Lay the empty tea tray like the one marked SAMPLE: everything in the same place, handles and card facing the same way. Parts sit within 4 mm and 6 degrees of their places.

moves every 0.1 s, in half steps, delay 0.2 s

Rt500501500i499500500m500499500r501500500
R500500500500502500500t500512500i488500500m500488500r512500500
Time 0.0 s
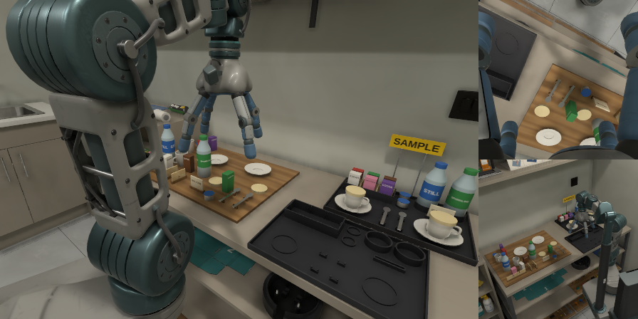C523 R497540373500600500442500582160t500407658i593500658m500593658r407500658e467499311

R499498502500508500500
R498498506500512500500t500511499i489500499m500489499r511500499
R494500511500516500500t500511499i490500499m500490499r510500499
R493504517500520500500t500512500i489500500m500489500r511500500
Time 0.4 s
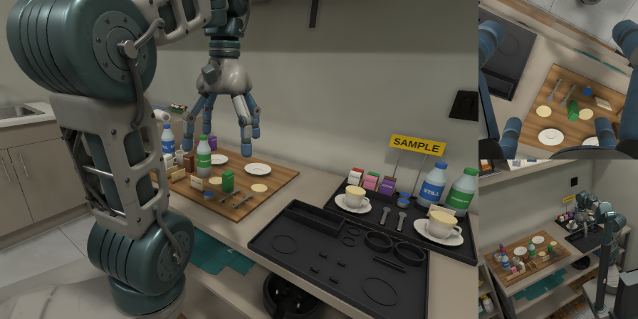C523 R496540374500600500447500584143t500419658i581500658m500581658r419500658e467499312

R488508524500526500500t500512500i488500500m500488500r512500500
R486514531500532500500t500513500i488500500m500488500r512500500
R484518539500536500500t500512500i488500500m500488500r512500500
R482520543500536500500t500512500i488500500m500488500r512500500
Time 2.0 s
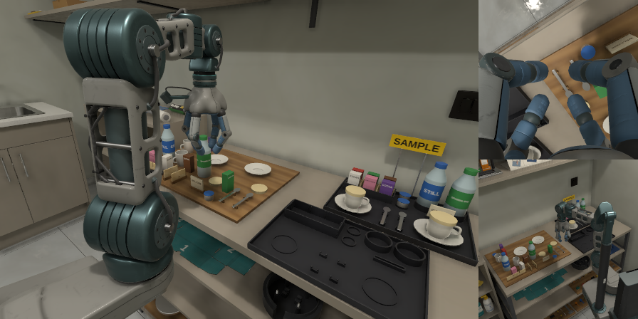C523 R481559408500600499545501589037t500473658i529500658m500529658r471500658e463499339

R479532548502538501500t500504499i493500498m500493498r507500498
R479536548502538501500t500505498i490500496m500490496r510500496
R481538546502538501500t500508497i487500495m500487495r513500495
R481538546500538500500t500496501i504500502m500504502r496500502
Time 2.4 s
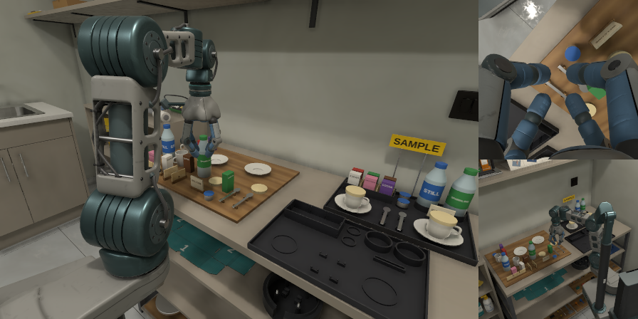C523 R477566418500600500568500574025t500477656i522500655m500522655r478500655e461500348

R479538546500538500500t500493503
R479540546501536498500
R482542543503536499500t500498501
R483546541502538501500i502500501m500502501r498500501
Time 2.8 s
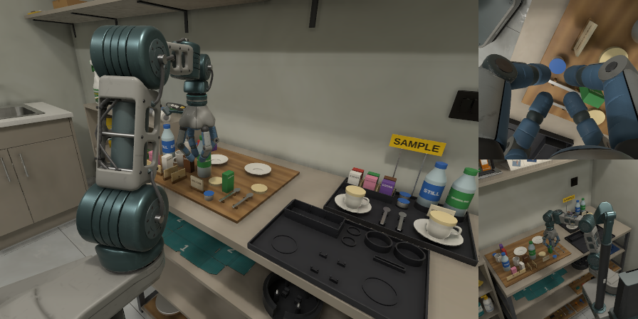C523 R472575428500600499585500552031t500474657i524500657m500524657r476500657e459502358

R484548539502538501500
R485548533500534500500
R488546525500528500500
R493540517503522499500
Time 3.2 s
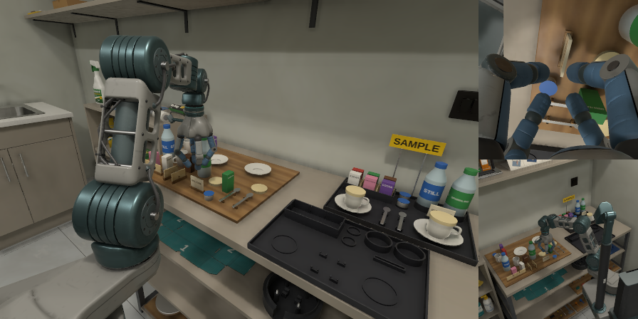C523 R469585436500600499596500527033t500474657i526500657m500526657r474500657e458505367

R497534510503516499500
R497522503500510500500
hold
R500500500
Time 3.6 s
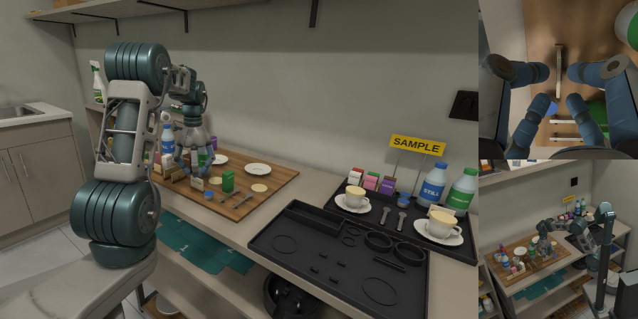C523 R468592439500600499599500515033t500474657i526500658m500526658r474500658e457507371

hold
Rt500501500i499500500m500499500r501500500
R503504497t500502500i496500499m500496499r504500499
R506510494502500501500t500505498i492500497m500492497r508500497
R506518494t500502499i497500499m500497499r503500499
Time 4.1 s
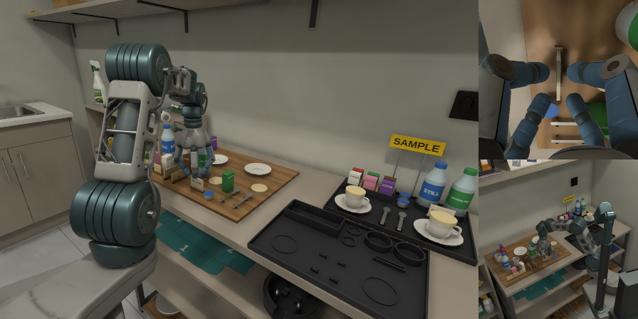C523 R468592439500600500599500514033t500474657i526500658m500526658r474500657e457507371

R503526497t500504499i495500498m500495498r505500498
R501528498t500499500i501500500m500501500r499500500
R500526500t500502500i496500499m500496499r504500499
R500516500t500503499i495500498m500495498r505500498
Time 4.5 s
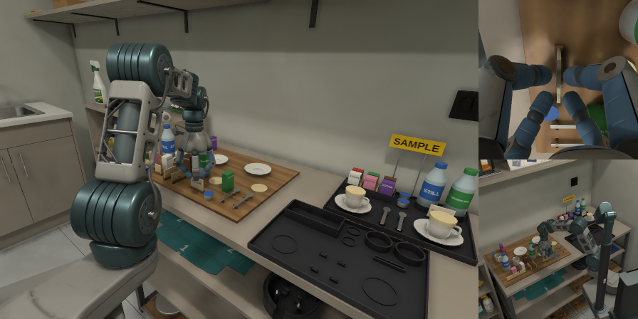C523 R469597438500600500599500514023t500478656i520500656m500520656r480500656e458507371

R500506500
Rt500497501i505500502m500505502r495500502
Rt500496502i507500503m500507503r493500503
Rt500497502i506500503m500506503r494500503
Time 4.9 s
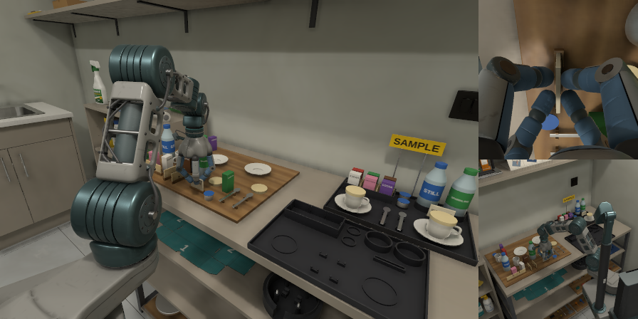C523 R469600438500600500599500514016t500481655i516500654m500516654r484500654e458508372

hold
hold
hold
Rt500501500i499500500m500499500r501500500
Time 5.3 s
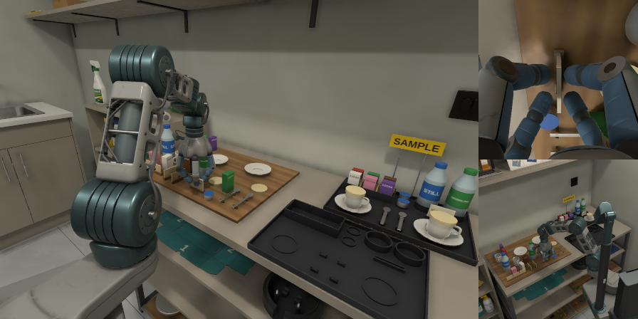C523 R469600438500600500599500514027t500477658i523500657m500523657r477500657e458508372

Rt500505500i495500500m500495500r505500500
Rt500505500
Rt500505500i495500500m500495500r505500500
Rt500505500i495500500m500495500r505500500
Rt500505500i495500500m500495500r505500500
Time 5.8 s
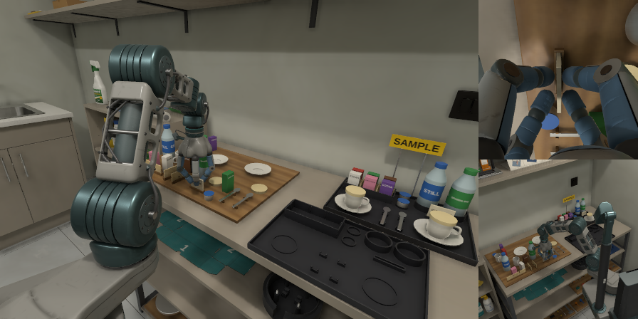C523 R469600438500600500599500514017t500482658i518500657m500518657r482500657e458508372

Rt500506500i495500500m500495500r505500500
Rt500502499i498500499m500498499r501500499
Rt500504497i494500496m500494496r506500496
Rt500506496i490500495m500490495r509500495
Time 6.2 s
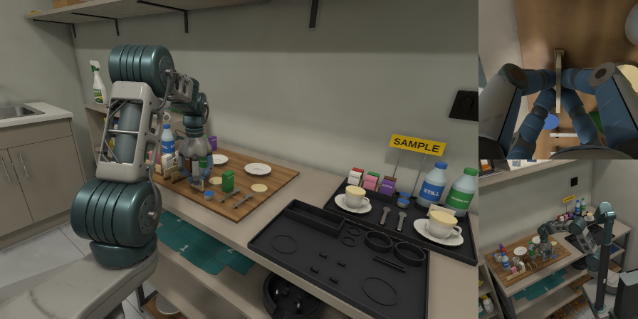C523 R469599438500600500599500514010t500486658i515500658m500515658r485500658e458508372

Ri491500495m500491495
R500492500m500492496
R500480500
R505468497i492500496
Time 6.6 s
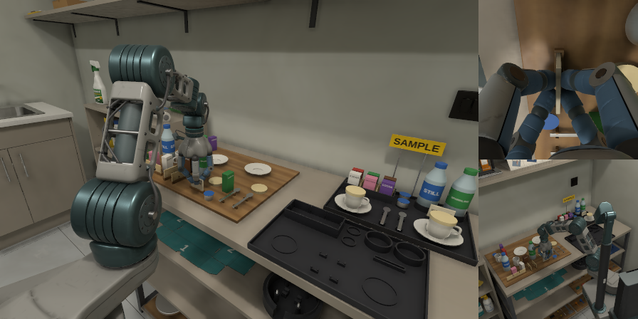C523 R469599438500600500599500514008t500486657i514500657m500514657r486500657e458508371

R513462493
R531460482
R550462468
R571468453
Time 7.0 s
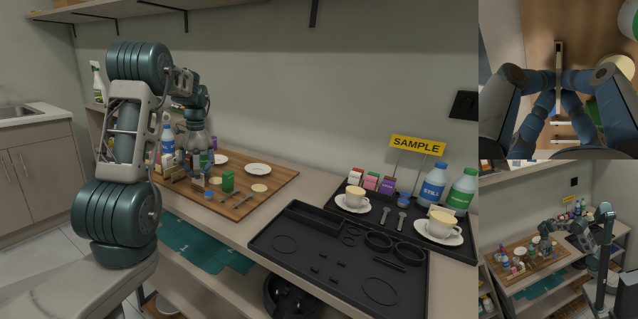C523 R472592436500600501599500515008t500486657i514500657m500514657r486500657e459506368

R586474446
R591480443
R594484442
R595488440
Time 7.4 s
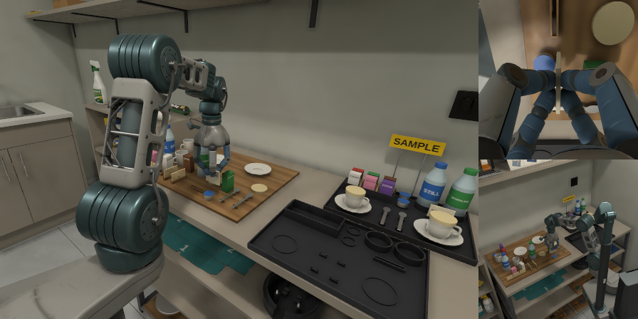C523 R489586426500600501599500514008t500486657i514500657m500514657r486500657e465504359

R597492440
R595494440
R594496442
R594498442
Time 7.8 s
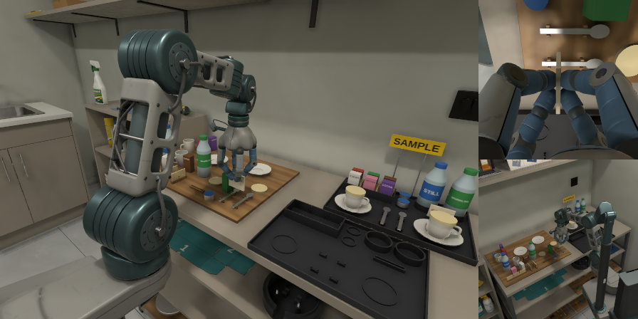C523 R509584413499600501599500514008t500486657i514500657m500514657r486500657e474503352

R597500440
R597502440
R595502440
R594504442
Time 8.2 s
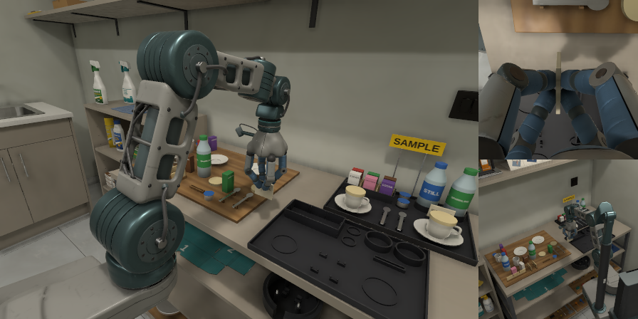C523 R529584400499600500599501514008t500486657i514500657m500514657r486500657e483504347

R594506442
R594508442
R597508440
R595508440
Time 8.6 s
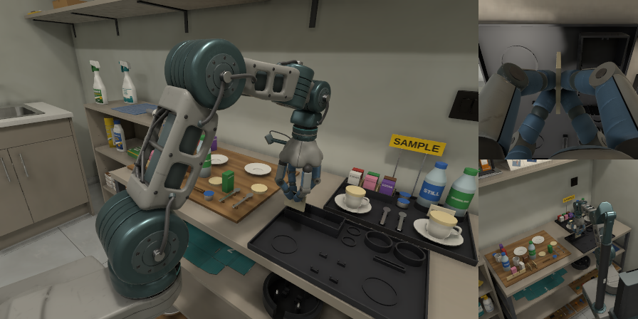C523 R549585388499600500599501514008t500486657i514500657m500514657r486500657e494507344

R594510442
R594512442
R594514442
R594518442
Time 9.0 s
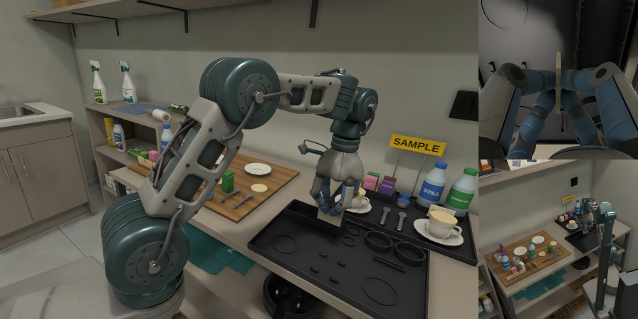C523 R570587375499600500599501514008t500486657i514500657m500514657r486500657e507514340

R591520443
R583524449
R572524458
R554524469
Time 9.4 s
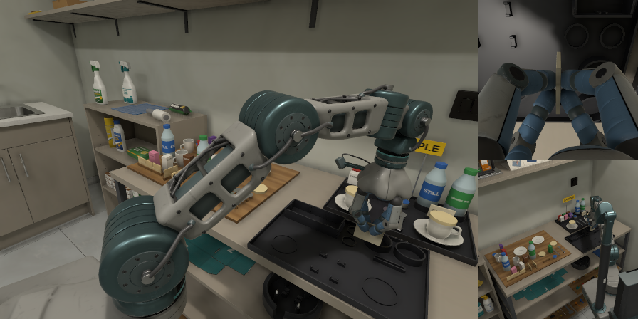C523 R589591363499600500599501514008t500486657i514500657m500514657r486500657e522528336

R536526480
R518518489501500498500
hold
hold
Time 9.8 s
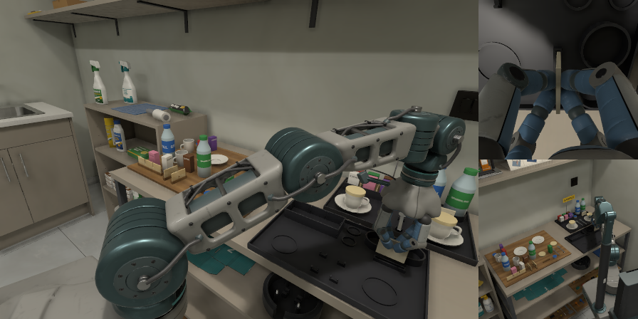C523 R597597358500600500599500515008t500486657i514500657m500514657r486500657e529538334

R501498503
hold
hold
hold
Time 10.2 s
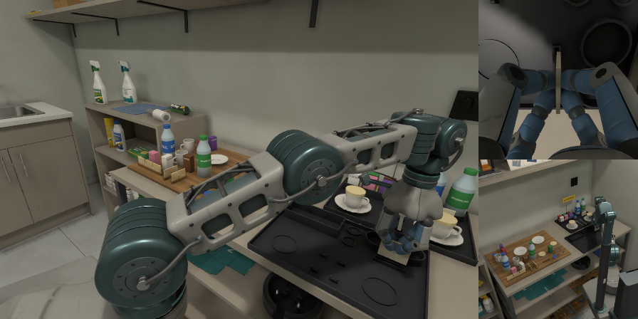C523 R597597358500600500599500515008t500486657i514500657m500514657r486500657e529539334

hold
R498500499500498500500
R495500496
hold
hold
